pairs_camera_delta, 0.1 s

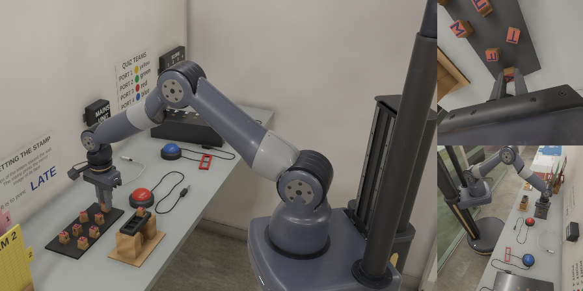R -343 174 1357, -2 88 48, -85 -27 46, 18. Base. Camera 853, 3 -88 -48

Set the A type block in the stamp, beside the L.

position x=+4 y=-35 z=-23 rotation rx=+0.0 ry=-1.5 rz=-0.3 grip=-18
